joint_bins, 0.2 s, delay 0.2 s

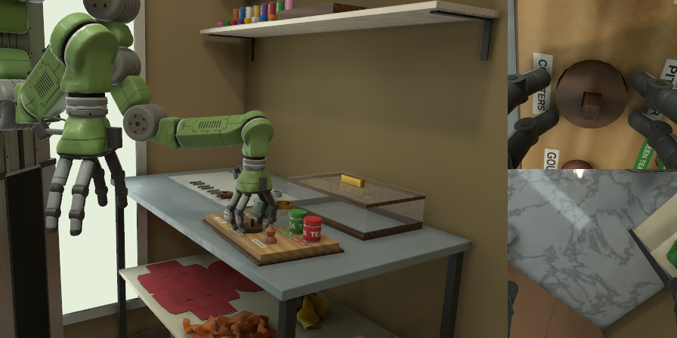R joints 36 -41 73 85 110 159 -16, 323 -373 209, 0 0 -100, 0 100 0, 126, tips 18 -74 147, 18 74 147, -18 74 147, -18 -74 147. L joints -5 3 16 78 139 120 10, 482 159 39, 0 0 -100, 70 72 0, 61, tips 19 36 146, 18 -40 146, -18 -36 146, -18 39 146. Torso joints 840. Base. Camera 706 -1048 429, -18 96 -19, 98 19 3

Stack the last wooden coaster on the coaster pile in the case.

128 128 128 128 128 128 128 255 128 128 128 128 128 128 128 128 128 128 128 128 131 120 148 137 105 163 102 117 128 128 128 128 129 128 128 128 128 128 127 128 128 128 128 128
